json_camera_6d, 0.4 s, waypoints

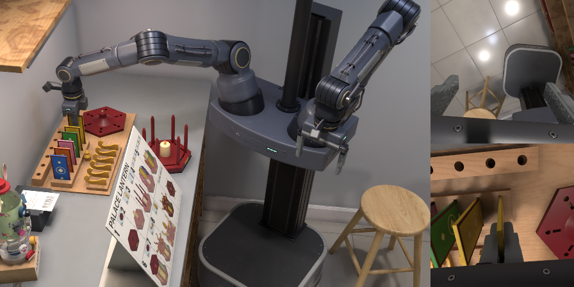R -483 -64 1961, -5 78 62, 8 -62 78, 4. L 285 47 1552, -5 78 62, -82 -39 43, 110. Base. Camera 1292, 5 -78 -62
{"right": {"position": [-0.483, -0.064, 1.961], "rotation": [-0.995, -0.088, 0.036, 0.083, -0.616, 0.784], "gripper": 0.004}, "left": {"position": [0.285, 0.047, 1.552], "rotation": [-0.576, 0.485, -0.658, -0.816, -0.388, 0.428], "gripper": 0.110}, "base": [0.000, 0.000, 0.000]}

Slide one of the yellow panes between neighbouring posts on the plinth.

{"right": {"position": [-0.451, -0.102, 1.931], "rotation": [-0.995, 0.013, -0.095, -0.082, -0.622, 0.779], "gripper": 0.000}, "left": {"position": [0.285, 0.047, 1.551], "rotation": [-0.576, 0.485, -0.659, -0.816, -0.389, 0.427], "gripper": 0.110}, "base": [0.000, 0.000, 0.000]}
